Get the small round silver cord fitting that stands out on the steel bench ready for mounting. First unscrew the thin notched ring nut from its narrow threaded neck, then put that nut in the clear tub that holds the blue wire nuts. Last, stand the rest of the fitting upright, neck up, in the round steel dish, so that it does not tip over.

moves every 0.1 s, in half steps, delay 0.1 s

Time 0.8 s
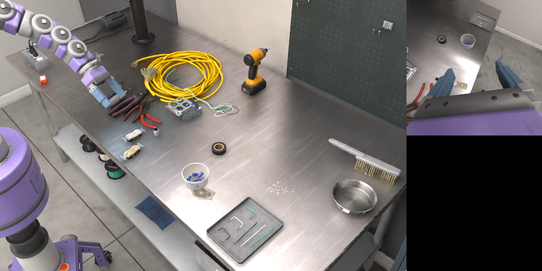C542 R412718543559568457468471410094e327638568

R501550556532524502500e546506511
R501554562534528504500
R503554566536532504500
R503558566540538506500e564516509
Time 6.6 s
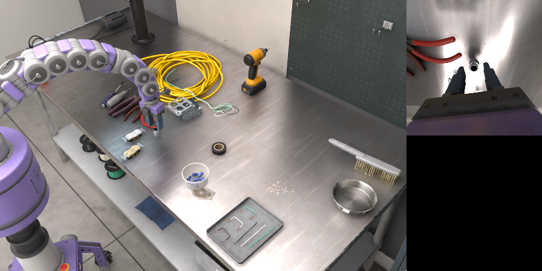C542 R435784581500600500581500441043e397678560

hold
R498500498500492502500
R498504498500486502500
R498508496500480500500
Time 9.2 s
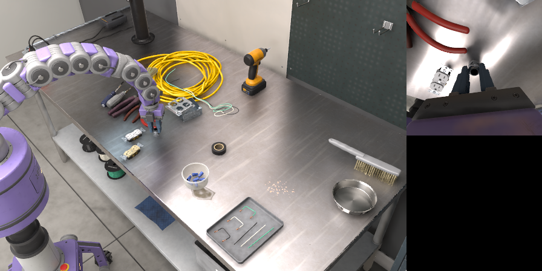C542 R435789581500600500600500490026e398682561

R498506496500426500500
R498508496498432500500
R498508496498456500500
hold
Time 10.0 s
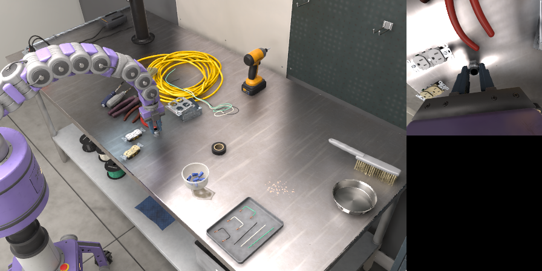C542 R435789581500600499588500547026e399682561

R498506496500452500500
R498506496500426500500
R498506498498406500500
R498506498498394500500
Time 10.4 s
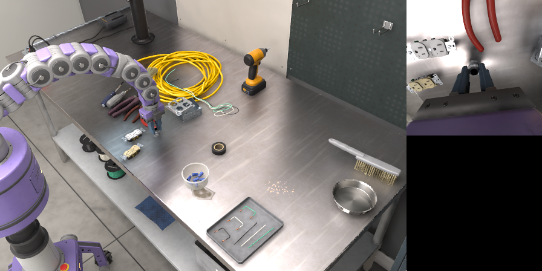C542 R435789581500600500569500572026e399682561

R498506498500394500500
R498506496500394500500
R498506496498394500500
R498506498498394498500
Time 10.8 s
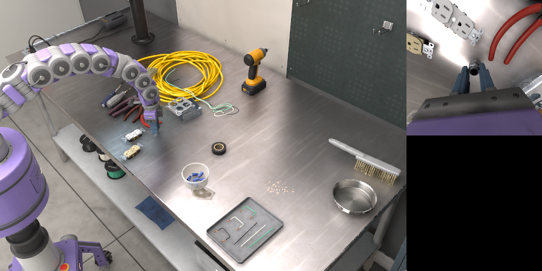C542 R435789581500600500498500600026e399682560

R498506498500392498500
R498506498498392500500
R498506496498392500500
R498506496498394500500
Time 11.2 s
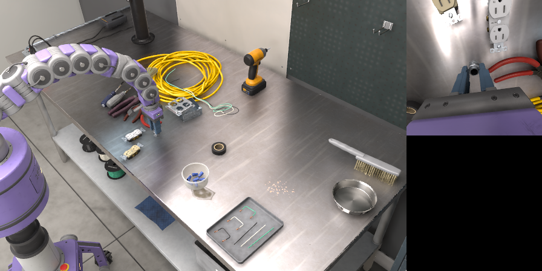C542 R435789581500600500428500569026e398682560

R498506496498394500500
R498506498498392498500
R498506498500394498500e502506504
R498506498500394500500
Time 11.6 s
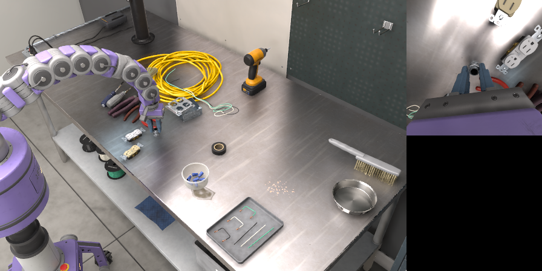C542 R435789581500600500400500498026e398683559

R496506498498394498500
R498506496498394498500
R498506496498392500500
R498506496500392500500
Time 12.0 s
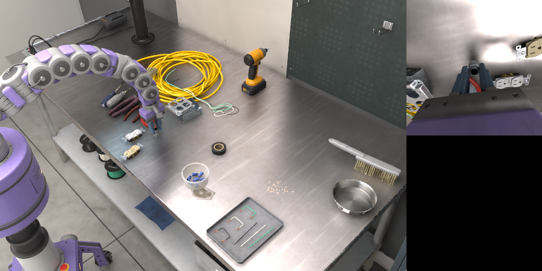C542 R435789581500600500424501435026e398683560

R498506496500398500500
R496502496500420500500
R498498496500448500500
R498498496500474500500
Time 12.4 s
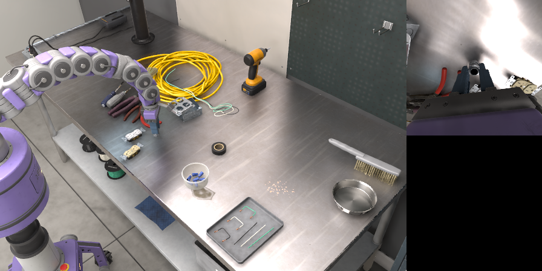C542 R435789581499600500495500400026e398683559

R498498498
hold
hold
hold
R498498498500500498511
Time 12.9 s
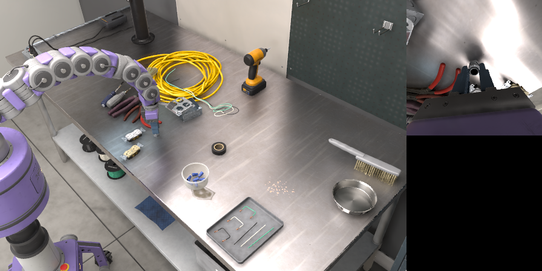C542 R435789581499600500506500400026e398683558

hold
R498498498500500500500
hold
R498496498500504500500
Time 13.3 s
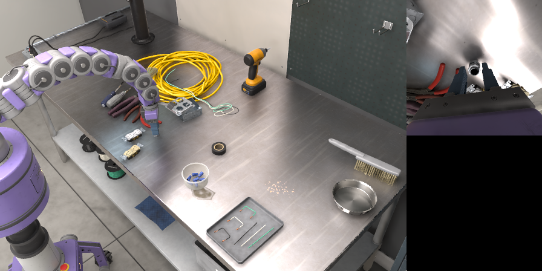C542 R435789581500600500506500400037e398683559

R498496498500526500500
R500496498502554500500
R500496498502582500500
R498496496500602500500
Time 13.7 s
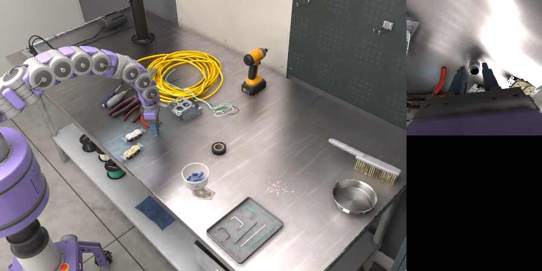C542 R435789581500600500492500400037e398683559

R498496498500610500500
R500496498502612500500
R500496496502612500500
R498496498500612500500
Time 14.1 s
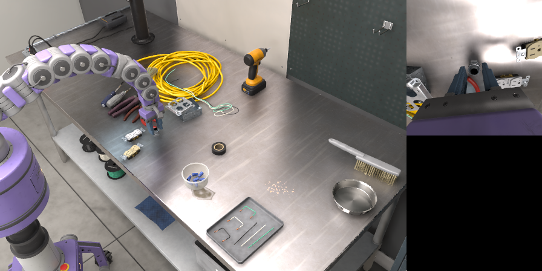C542 R435789581500600500426500433037e398682559

R498498498500612500500
R500498498502610500500
R500496496502612500500
R498496496502612502500
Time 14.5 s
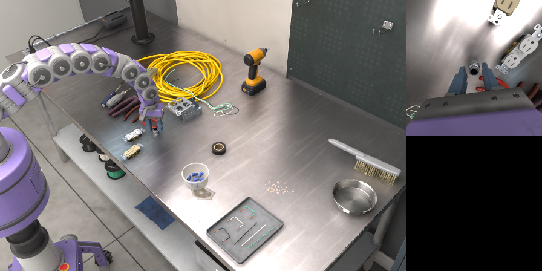C542 R435789581501600500402501520037e398682560

R498496498502612502500
R498498498500612500500
R498498498500612500500
R498496498502612500500
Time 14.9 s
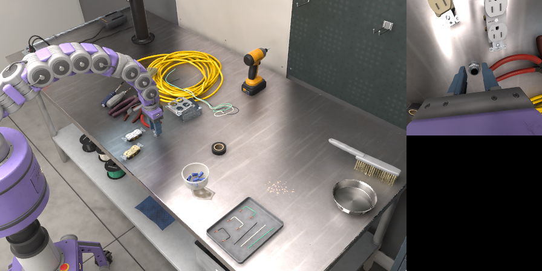C542 R435789581500600500448500586037e398682560

R500496496502612500500
R498496496500612500500
R498498498500612500500
R498496500502610500500
